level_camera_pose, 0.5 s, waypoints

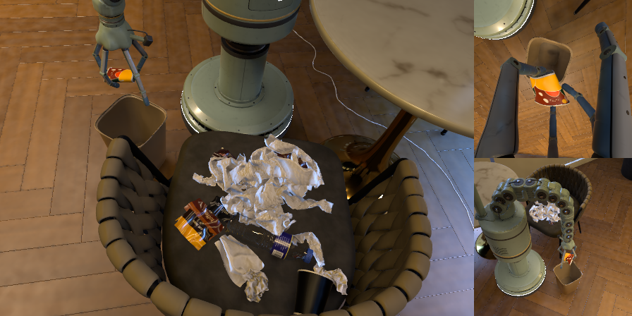R -269 763 764, -4 100 -2, -92 -4 -39, 53, tips 0 -34 191, 116 -38 182, 16 21 190, -22 31 191, -116 -38 183. Camera 1248, 7 83 55, 100 -9 0
R433691441496600498408496461053t500500500i500500500m500500500r500500500l500500500

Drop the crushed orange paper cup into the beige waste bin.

R431707442495600499407495463038t500507498r504494499l499500499
